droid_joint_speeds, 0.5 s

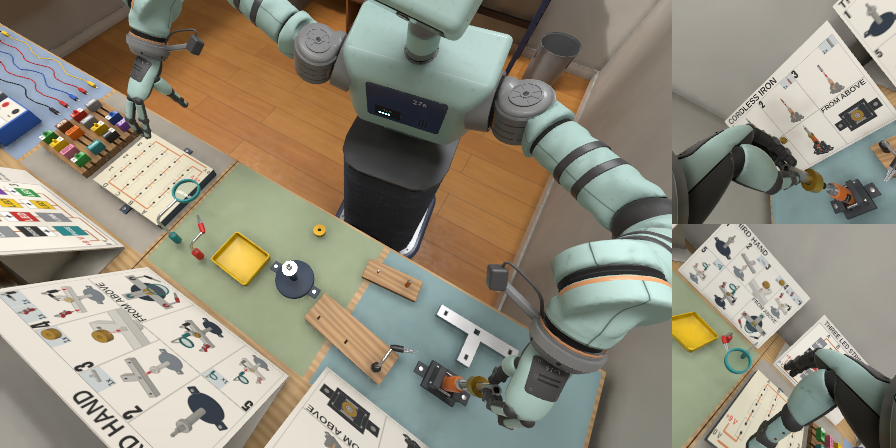R joints 92 126 -52 121 -104 85 -166, 443 -420 238, 0 0 -100, 98 -21 0, 81, tips 13 -10 103, 18 89 104, 3 90 105. L joints 98 70 -44 87 106 -112 77, 650 283 239, 0 0 -100, -100 -10 0, 5, tips 13 -31 105, 20 -48 105, 5 -50 106. Torso joints 117. Base. Camera 719 95 694, -40 -20 -90, -42 91 -2

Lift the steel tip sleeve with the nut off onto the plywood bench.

[0.00, 0.00, 0.00, 0.00, 0.00, 0.00, 0.00, 0.00, 0.000, 0.000, 0.000, 0.000, 0.000, 0.000, 0.000, 0.000, 0.000, 0.07, -0.01, -0.01, -0.06, 0.05, -0.06, 0.00, 1.00, 0.000, 0.000, 0.000, 0.000, 0.000, 0.000, 0.000, 0.000, 0.000, 0.000, 0.000, 0.000, 0.000]
